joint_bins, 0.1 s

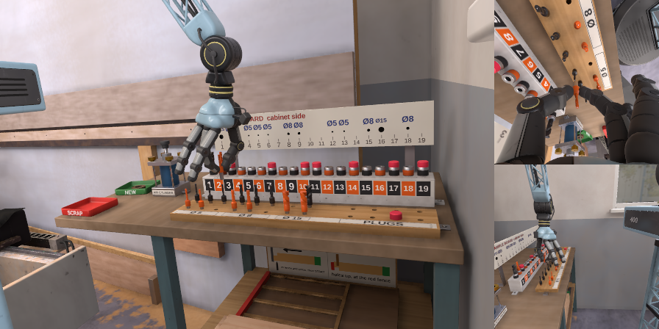R joints 15 50 -34 119 66 39 122, 491 -338 129, 9 15 -98, -75 66 3, 7, tips 0 -17 174, 30 103 172, 0 13 177, -30 103 172. Torso joints 678. Base. Camera -398 -556 311, 97 16 -20, 14 -98 -10

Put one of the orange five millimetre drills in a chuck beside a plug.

124 130 125 118 123 135 141 0 128 128 128 128 128 128 128 128 128 128 126 129 128 128 128 128
